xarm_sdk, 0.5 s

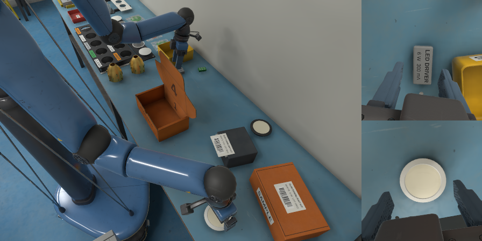R 508 -378 867, 13 6 -99, 40 -91 0, 94. L 445 344 866, -18 -10 -98, -14 99 -7, 56. Base. Camera 373 -604 1578, 6 63 -77, 100 -9 0
right.set_servo_cartesian([507.9, -378.2, 867.1, 180.0, -7.9, 23.9])
right.set_gripper_position(850)
left.set_servo_cartesian([445.0, 344.4, 865.5, -175.9, -11.2, -173.0])
left.set_gripper_position(503)
base.move(0.0, 0.0, 0.0)

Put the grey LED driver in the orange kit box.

right.set_servo_cartesian([513.5, -376.2, 825.9, 180.0, -7.9, 23.9])
left.set_servo_cartesian([443.3, 345.1, 824.6, -175.9, -11.2, -172.0])
base.move(-0.1, 0.0, 0.0)
